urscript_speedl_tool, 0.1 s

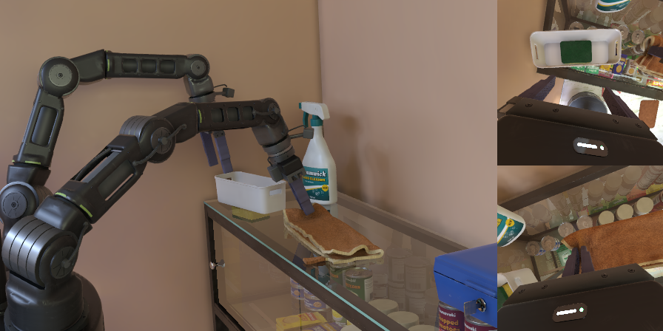R 114 454 1767, 36 92 12, 26 2 -97, 7. L -98 361 1919, 18 98 6, 35 0 -94, 110. Camera 490, -1 19 98, 100 6 0

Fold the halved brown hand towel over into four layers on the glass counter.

speedl(in_tool([0.071, 0.109, -0.172, 0.26, 0.04, 0.12]), a=5) # right
rq_move(241) # right
speedl(in_tool([0.000, 0.000, 0.000, 0.00, 0.00, 0.00]), a=5) # left
rq_move(0) # left
